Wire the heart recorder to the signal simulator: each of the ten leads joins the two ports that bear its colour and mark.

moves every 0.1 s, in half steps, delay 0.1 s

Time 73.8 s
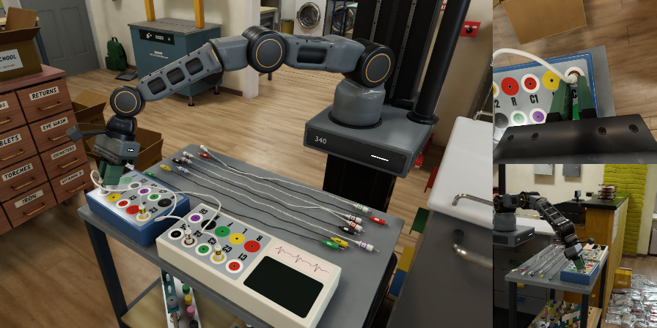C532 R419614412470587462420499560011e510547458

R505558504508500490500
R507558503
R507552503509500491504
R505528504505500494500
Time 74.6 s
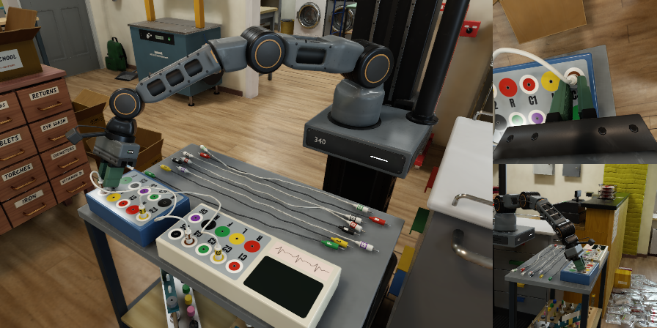C532 R419615412470588462420498560011e510546458

hold
hold
hold
R500500500500500500500
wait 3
R500500500500500500510
R501500502500500500509
hold
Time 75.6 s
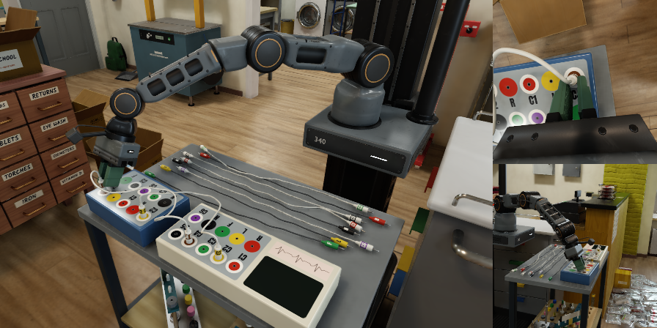C532 R419615412470588462420498560011e510546458

hold
R500500500
hold
R499498498
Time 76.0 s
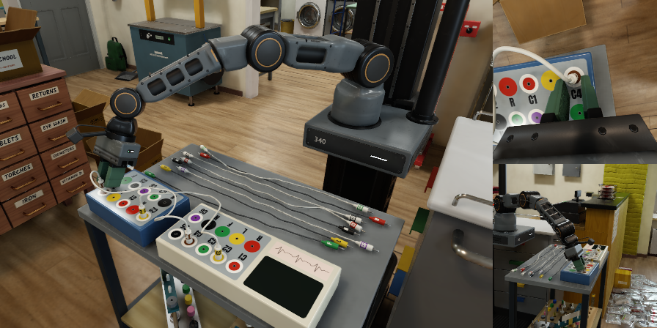C532 R419615412470588462420498560020e511546458

R497494495500500497500
R495492493499500496500
hold
hold
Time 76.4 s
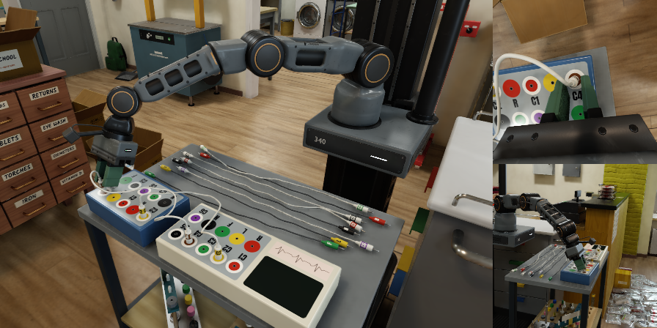C532 R419614411472588462420500560020e510549457

hold
hold
R500500500500500500486
hold
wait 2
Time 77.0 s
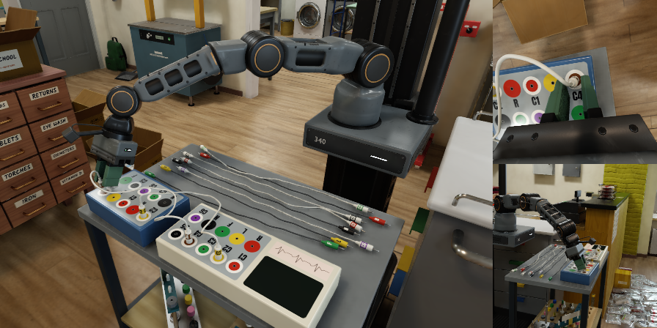C532 R419613411472588462420500560019e510549457

hold
hold
R500502500
R500508500
R500516500
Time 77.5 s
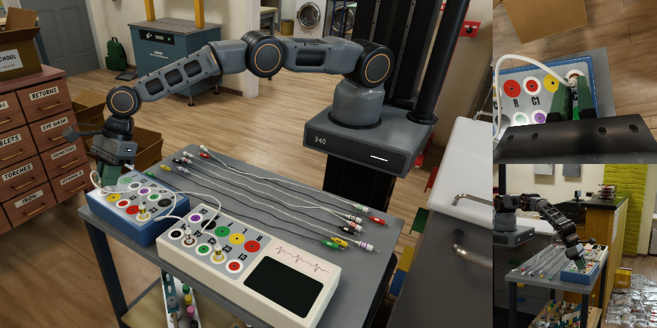C532 R419613411472588462420500560011e510549457

R502526499502500496500
R503536500
R503546500504500495500
R504558502506500491500
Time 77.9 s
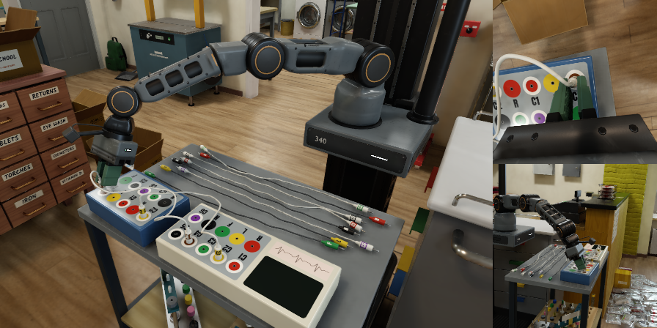C532 R418614411471588461420500559011e510550457

R504568502
R506574501509502489500
R506574501
R506558501509502491500
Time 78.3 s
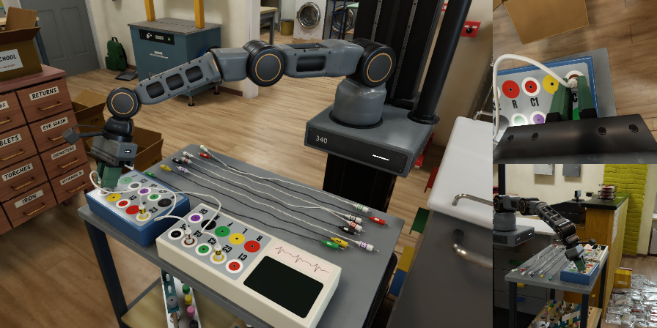C532 R418615411473588461419501559012e509555457

R504524502505500497500
R504502502503500500500
R504500502
hold
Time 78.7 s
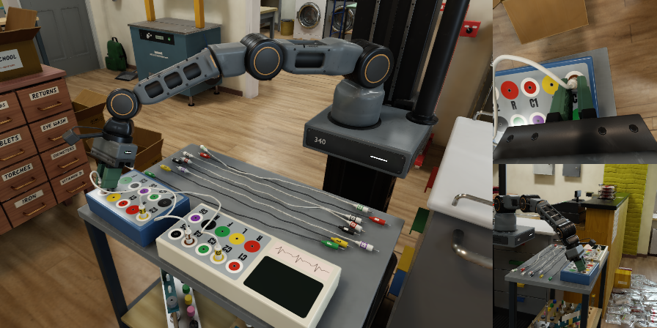C532 R418615411472588462420500560011e510551457

R503500500
hold
R503500500500500500510
R503500500500500500509
hold
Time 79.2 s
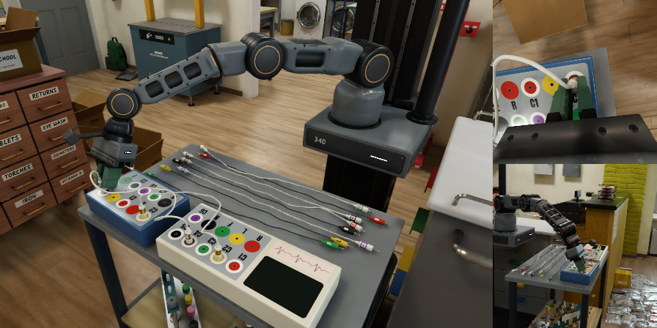C532 R418615411471588462420500560011e510550457

R501500502
hold
hold
R500498500
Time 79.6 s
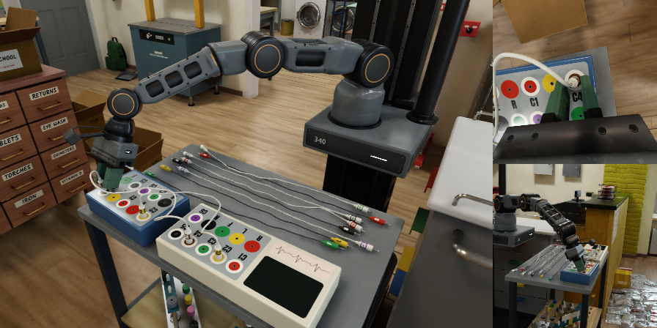C532 R419615411472588462420500560020e510549457

R499488498
R497484500
R499490498
R500498500
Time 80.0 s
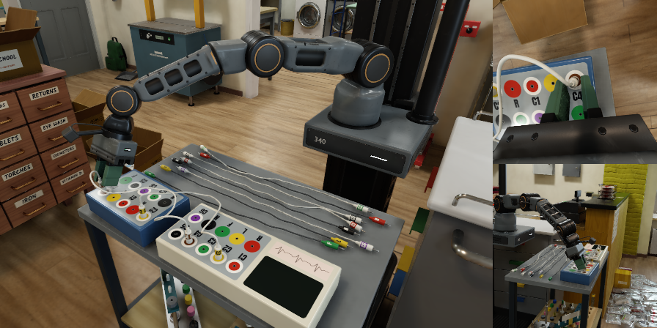C532 R418613411472588462420500560020e510549457

hold
hold
R500498500500500500480
hold
R500500500
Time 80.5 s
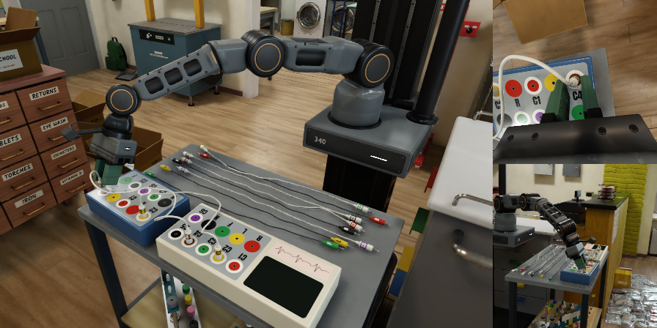C532 R418612411472588462420500560020e510549457

hold
hold
hold
hold
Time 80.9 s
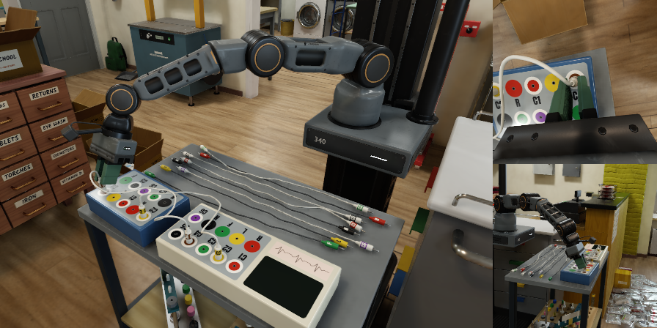C532 R418612411472588462420500560012e510549457

hold
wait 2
R500516500502500499500
R500530500502500496500
R503540500
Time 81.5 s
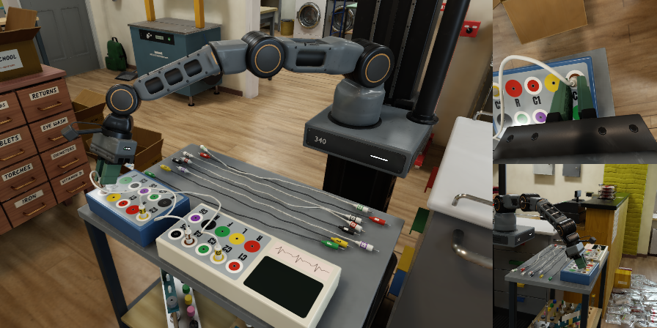C532 R418612411472588462420500560011e510549457

R503550500504500495500
R504560502506500491500
R504568502508500490500
R506570501
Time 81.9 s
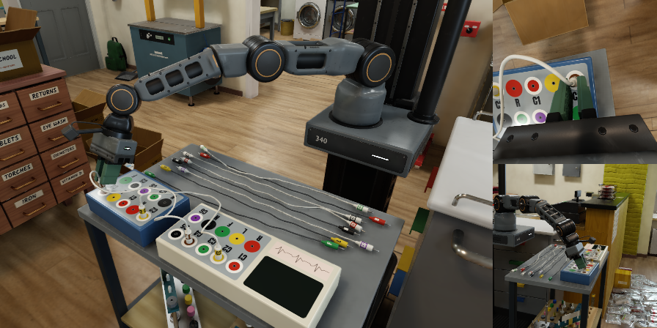C532 R418612411472587460419501559011e510552458

R506570501
hold
hold
R509568503
R512566504
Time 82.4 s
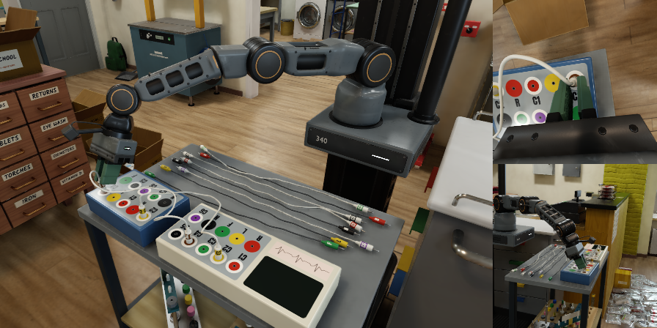C532 R418613411472587460419501559011e509553458

R515566504
hold
hold
R504526499505500494500
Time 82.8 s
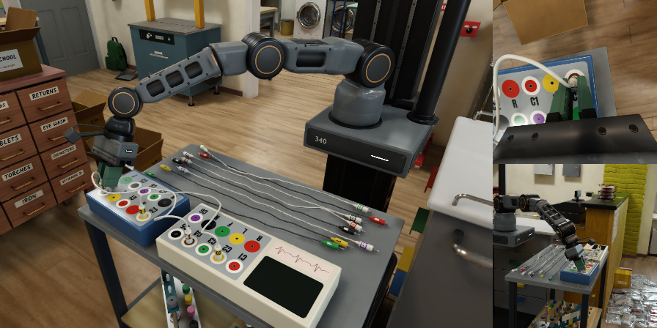C532 R419614411471588461420500560011e510550458

R499504498503500498500
R498498497
hold
hold
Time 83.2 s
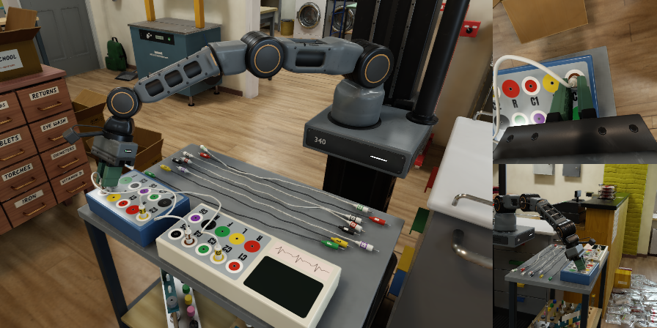C532 R419614411472588462420501560011e510550457

hold
R499498498500500503513
hold
hold
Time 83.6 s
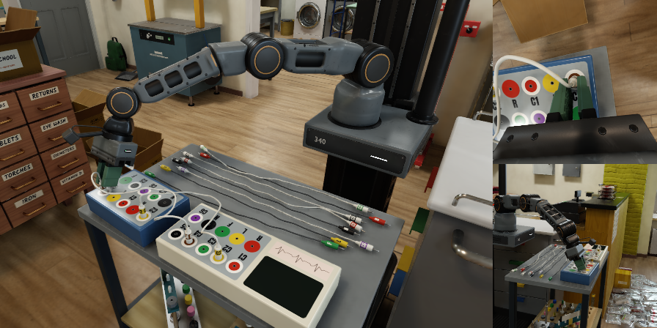C532 R419614411472588463420500560011e510550457

hold
hold
hold
R503482505
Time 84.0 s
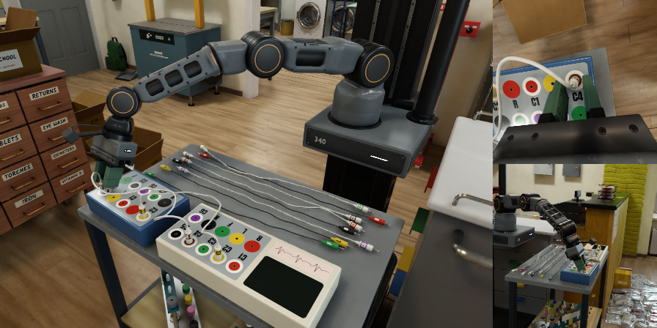C532 R418614411472588462420500560024e510549457

R510446515
R515414521
R520400525
R522404531502496496500
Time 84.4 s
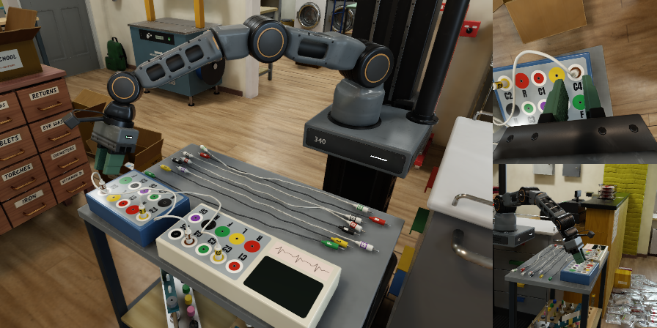C532 R420603413471588462420499560024e512538459

R526412541507490493500
R525432546513482491500
R523456543518476490500
R519476541519470489500
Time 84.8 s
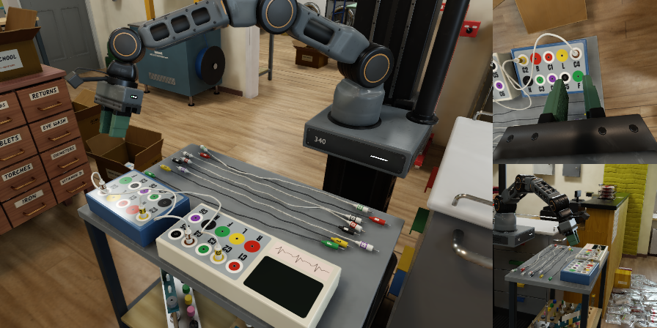C532 R425586420476590464417500556024e517525463

R516486540521468488500
R517492542522470490500
R519496541521470492500
R517498539520470493500
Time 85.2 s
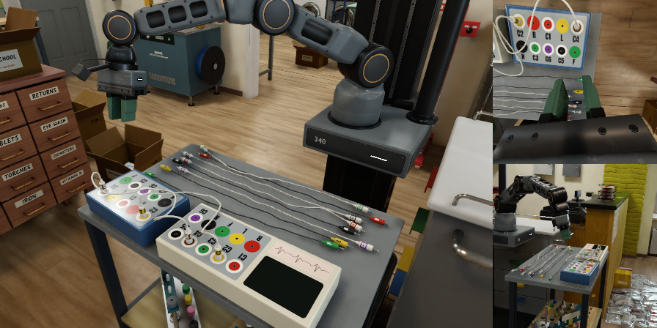C532 R429581430491597476406500534024e515526465

R516500540521470495500
R516504540522470497500
R516504537522470497500
R516504537523470498500
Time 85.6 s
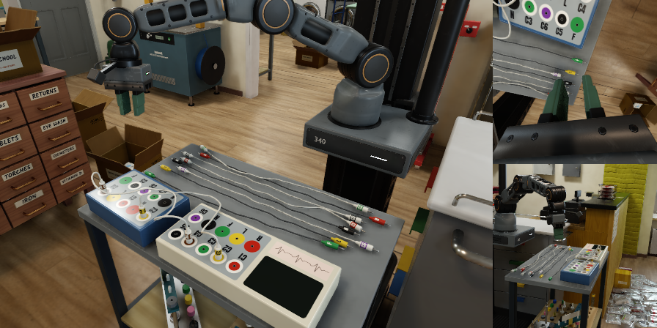C532 R433581439498599490401499511024e516525465

R516506537522470500500
R516506537523470501500
R515506536524470503500
R516506533522470504500
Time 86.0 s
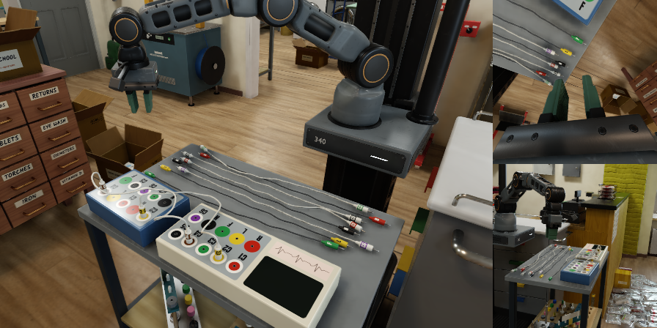C532 R436582447499600507401500489024e518521466

R517506535521470505500
R516510533521470505500
R513514532520470508500
R513516530521468510500
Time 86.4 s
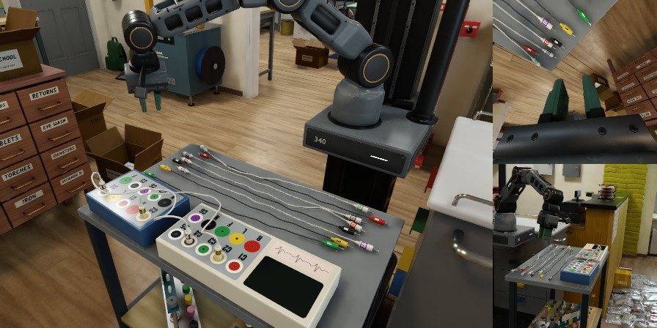C532 R440583455492597522406500466024e523514466

R513520530520468511500
R512524524520470511500
R508530521518472512500
R505534514516470513500
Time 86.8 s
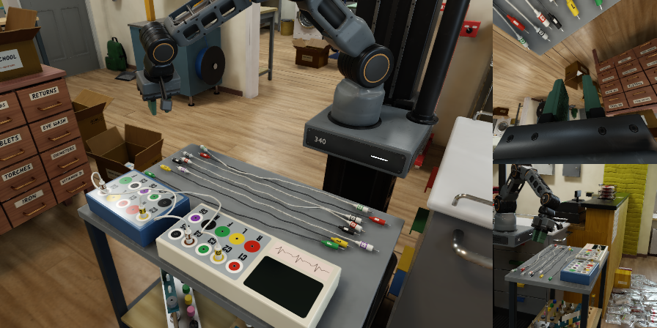C532 R442588461478592533416500445024e528508467

R500538507516470513500
R494538499518470515500
R493538493516470516500
R491538487514470517500
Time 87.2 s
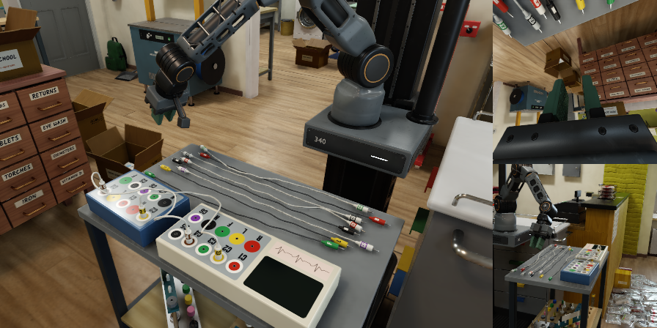C532 R442596463461584537431500428024e529507466

R489538484514470520500
R485542479513474522500
R482544471516478526500
R480548465517484527500
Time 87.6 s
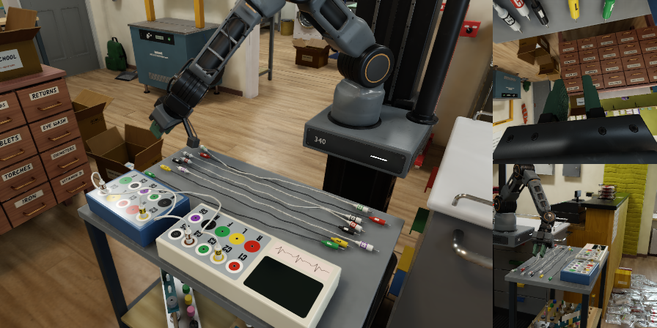C532 R440605459442574535448500415024e527510463

R477552460517494532500
R475554457516498533500
R475556457512498528500
R480544468508500519500
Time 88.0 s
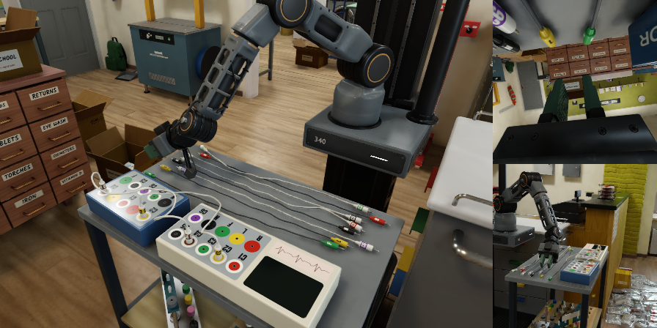C532 R436616451426555539454500411024e521523454

hold
R498502497
R500498500
hold
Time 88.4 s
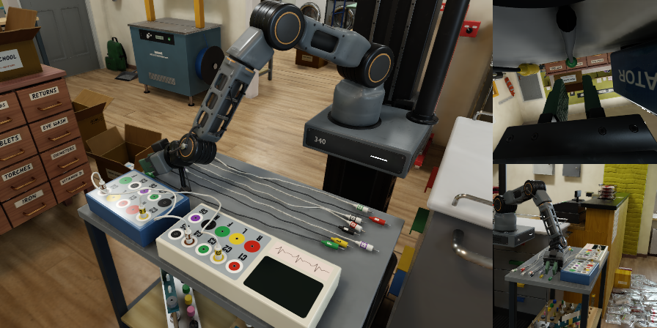C532 R433622447422547541454500411024e518531450

R503504500500506500500
R506512501500518500500
R506522501500520500500
R503526500
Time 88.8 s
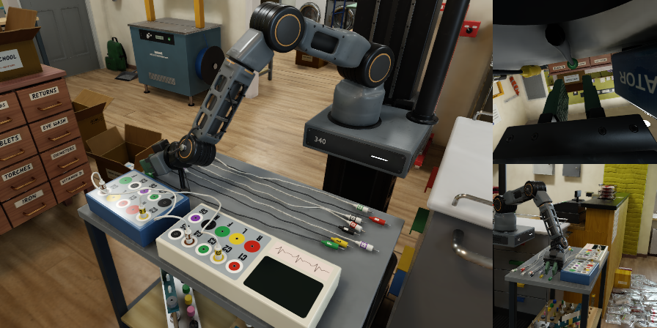C532 R434623447424547545448500414024e518533449

R501522502
R500516500
R500510500
hold
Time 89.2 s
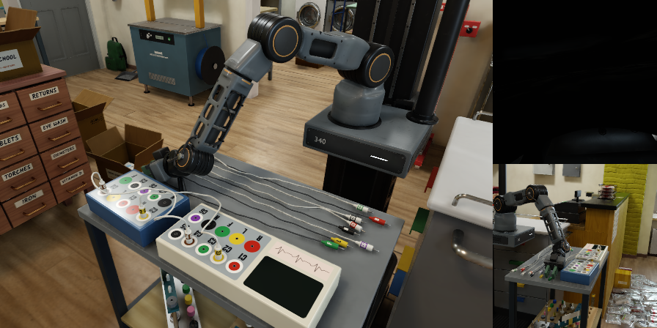C532 R434628447426547549445500417024e517538448

hold
R500498500
R500496500
R500494500
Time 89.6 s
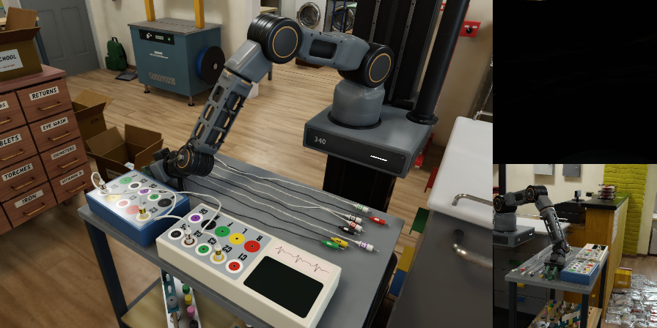C532 R434628447426547549445500417024e517538448

hold
hold
hold
R500500500500500500484
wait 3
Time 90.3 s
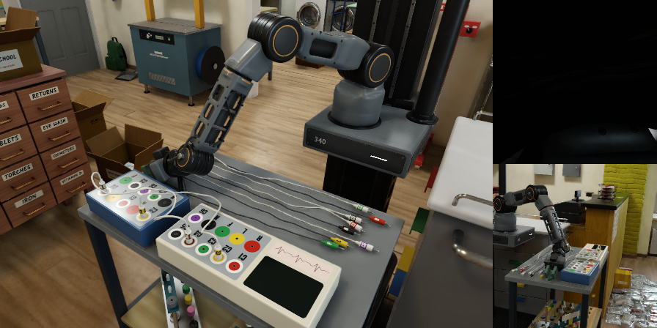C532 R434627447426547549445500417024e517537448

hold
hold
R506486508497500495500
R514462524491500487496
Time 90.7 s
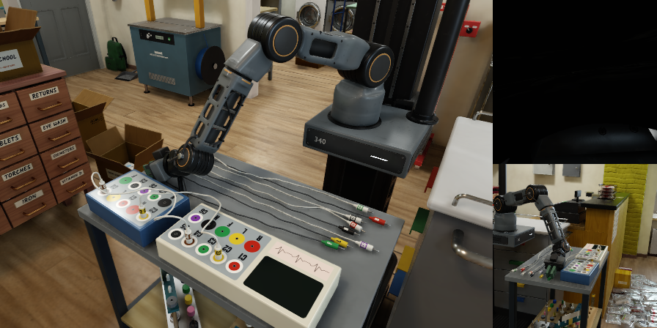C532 R434627447426547549445500417011e517537448

R520444535485500479500
R520442540482500471500
R519444538480504468500
R517444535480508468500
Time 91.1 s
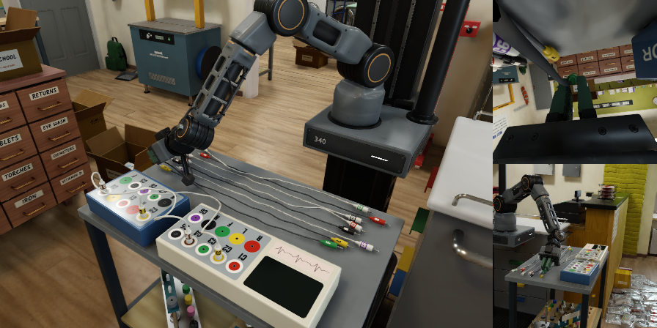C532 R438617453434562543445500417011e521522455

R516446530479512470500
R513448525480516475500
R509450520481520477500
R509452516481524477500
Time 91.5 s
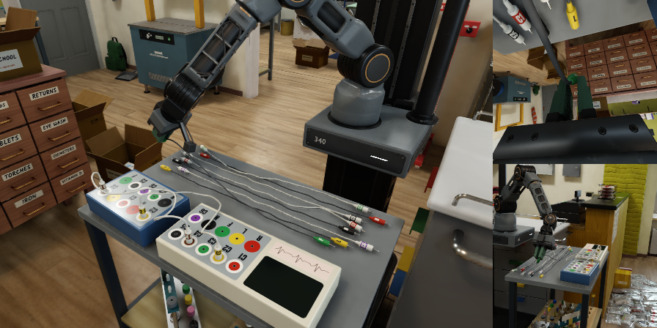C532 R441605460452580537438499421011e526511463

R506452513480524478500
R505450507478524479500
R502450499478524479500
R499452491477524482500
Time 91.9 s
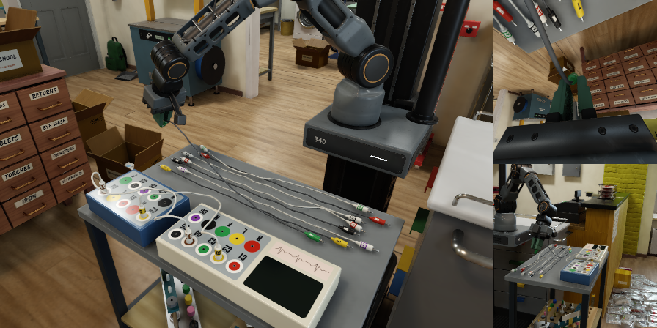C532 R442596463470590532427500432011e528508468

R493458483476524483500
R489462474476524483500
R485470469475522486500
R483478465474522487500
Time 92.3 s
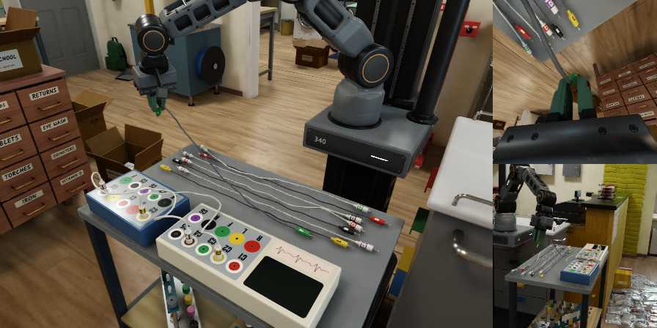C532 R441585459490598517415500448011e525510469

R482482464474524487500
R479486463475524488500
R481490462474524491500
R481490462473524492500
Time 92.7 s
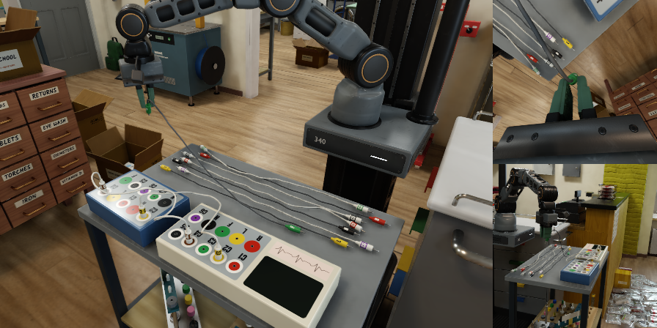C532 R437580451501600499407500464011e519518470

R481492462471524493500
R481496462471524493500
R484500463471524493500
R483504461471524496500
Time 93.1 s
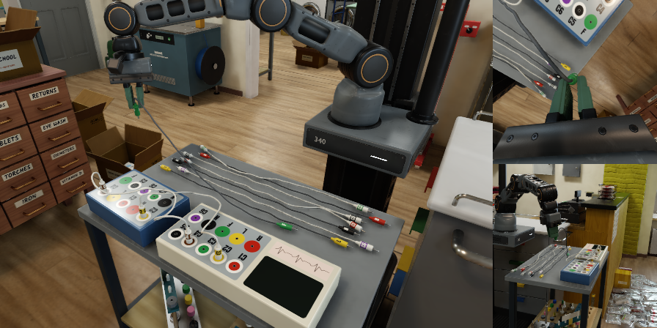C532 R433579444504598480402500479011e514526470

R484510460472524498500
R485518457476526500500
R485534454481530501500
R488556455490534502500
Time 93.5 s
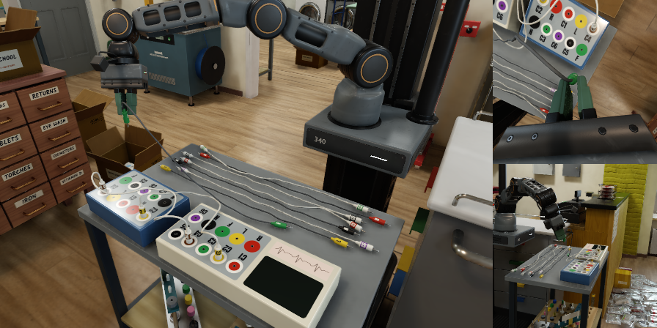C532 R430580435501591460400500497011e512529470

R492576464496528501500
R496592476500518500500
R496596483
R498584487
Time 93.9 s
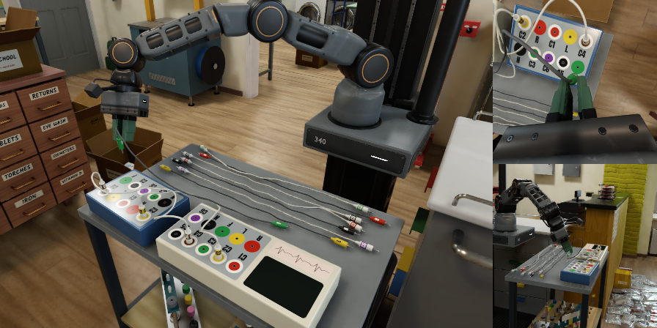C532 R427596426491588454402500519011e512532467

R499558491
hold
R500504500
hold
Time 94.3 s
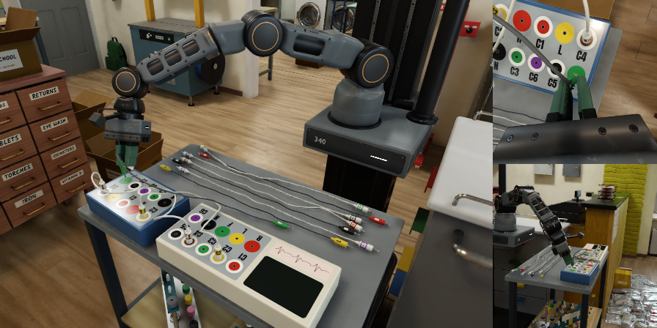C532 R427609424491588454402500520011e510539466

hold
R498504501
R497510502
R498512501
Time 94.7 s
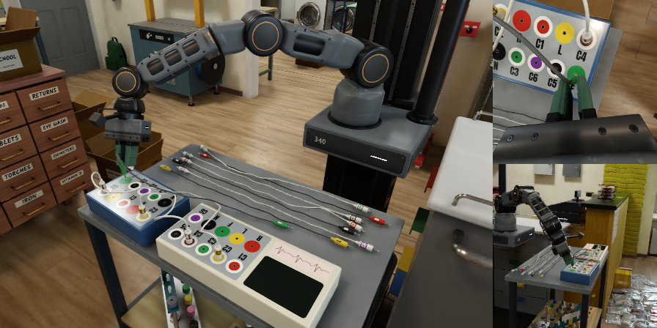C532 R427610424491589454402500520011e510539466

R500514500
R500514500
R500514500
R501516502
